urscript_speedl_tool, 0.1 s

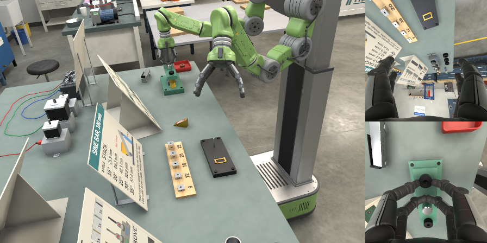R -133 613 1588, 0 100 0, 99 0 14, 20, tips 17 -18 146, 18 17 146, -18 5 141, -18 -5 141. L 82 453 874, -14 77 -63, 98 0 -21, 126, tips 18 74 147, 18 -74 147, -18 -74 147, -18 74 147. Base. Camera 737, -5 54 84, 100 8 0

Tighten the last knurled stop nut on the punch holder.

speedl(in_tool([0.006, -0.039, 0.001, -0.02, -0.02, 2.23]), a=5) # right
rq_move(245) # right
set_thumb([0.000, 0.000, 0.000]) # right
set_index([0.000, 0.000, 0.000]) # right
set_middle([0.000, 0.000, 0.000]) # right
set_ring([0.000, 0.000, 0.000]) # right
speedl(in_tool([0.000, 0.000, 0.000, 0.00, 0.00, 0.00]), a=5) # left
rq_move(0) # left
set_thumb([0.000, 0.000, 0.000]) # left
set_index([0.000, 0.000, 0.000]) # left
set_middle([0.000, 0.000, 0.000]) # left
set_ring([0.000, 0.000, 0.000]) # left
set_base([0.000, 0.000, 0.00])
